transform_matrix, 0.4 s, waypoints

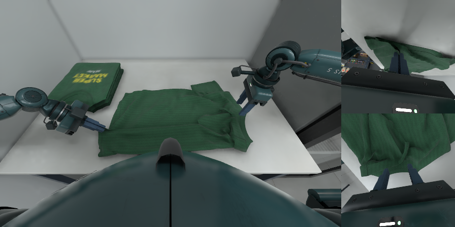R 432 -279 900, 2 8 -100, 98 -17 0, 50. L 366 273 849, 0 -65 -76, 100 -1 1, 3. Base. Head 0 52. Camera 104 0 1279, 62 0 -79, 0 -100 0
right matrix: 0.172 0.985 0.016 0.432 0.982 -0.173 0.075 -0.279 0.077 0.003 -0.997 0.900; gripper: 0.050
left matrix: 0.018 1.000 0.000 0.366 0.763 -0.014 -0.646 0.273 -0.646 0.012 -0.763 0.849; gripper: 0.003
base: 0.000 0.000 0.000
head: -0.001 0.908

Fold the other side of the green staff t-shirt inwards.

right matrix: 0.077 0.997 0.002 0.370 0.997 -0.077 0.028 -0.291 0.028 0.000 -1.000 0.896
left gripper: 0.000
head: -0.001 0.907
